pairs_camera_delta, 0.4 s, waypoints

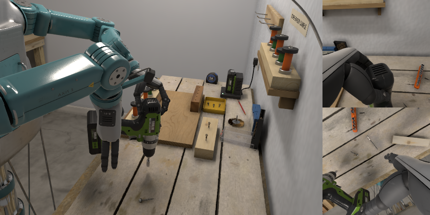R -117 44 711, -11 8 99, -9 99 -9, 96, tips 20 -16 121, 27 143 97, 5 153 102. L -30 9 884, 5 98 -19, -98 1 -19, 52, tips 13 -12 124, 15 -79 125, 1 -79 125. Base. Camera 648, 3 -90 -44

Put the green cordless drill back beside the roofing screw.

R: position x=-17 y=+25 z=-67 rotation rx=+5.3 ry=-2.1 rz=+1.3 thumb thumb_x=+1 thumb_y=+0 thumb_z=+0 index index_x=+0 index_y=+0 index_z=+0 middle middle_x=+0 middle_y=+0 middle_z=+0 | L: position x=+6 y=+10 z=+30 rotation rx=+11.6 ry=-9.9 rz=+5.8 grip=-15 thumb thumb_x=+8 thumb_y=-59 thumb_z=-26 index index_x=+5 index_y=+38 index_z=-12 middle middle_x=+4 middle_y=+21 middle_z=-6
